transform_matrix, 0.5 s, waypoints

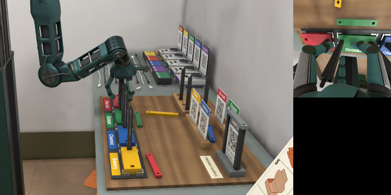R 348 11 105, 0 17 -99, -52 -84 -14, 51, tips 0 -34 152, 29 17 152, -28 16 152. Base. Camera 202 -1348 633, 16 92 -36, 99 -16 5
matrix: 0.854 -0.521 0.001 0.348 -0.513 -0.841 0.168 0.011 -0.087 -0.144 -0.986 0.105; gripper: 0.051; thumb: 0.000 -0.034 0.152; index: 0.029 0.017 0.152; middle: -0.028 0.016 0.152
base: 0.000 0.000 0.000

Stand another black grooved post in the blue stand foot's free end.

matrix: 0.852 -0.524 0.000 0.437 -0.517 -0.842 0.155 -0.003 -0.081 -0.132 -0.988 0.115; gripper: 0.034; thumb: 0.000 -0.027 0.151; index: 0.021 0.012 0.150; middle: -0.019 0.011 0.150
base: 0.000 0.000 -0.001
